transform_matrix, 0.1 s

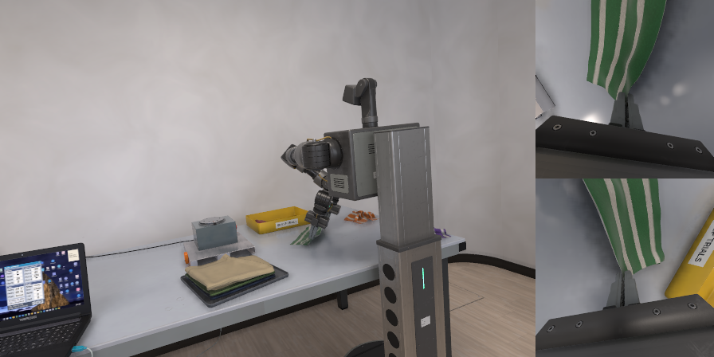R 538 -45 48, 29 26 -92, 68 62 39, 3. L 363 150 46, 29 26 -92, -68 -62 -39, 3. Base. Camera -990 899 545, 92 -37 -12, -38 -92 -11
right matrix: -0.669 0.684 0.290 0.538 0.743 0.617 0.259 -0.045 -0.002 0.389 -0.921 0.048; gripper: 0.003
left matrix: 0.671 -0.683 0.288 0.363 -0.741 -0.619 0.261 0.150 0.000 -0.389 -0.921 0.046; gripper: 0.003
base: 0.000 0.000 0.000

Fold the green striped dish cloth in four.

right matrix: -0.669 0.665 0.333 0.521 0.744 0.599 0.297 -0.060 -0.002 0.446 -0.895 0.030; gripper: 0.005
left matrix: 0.672 -0.663 0.330 0.346 -0.741 -0.602 0.298 0.136 0.001 -0.445 -0.896 0.030; gripper: 0.004
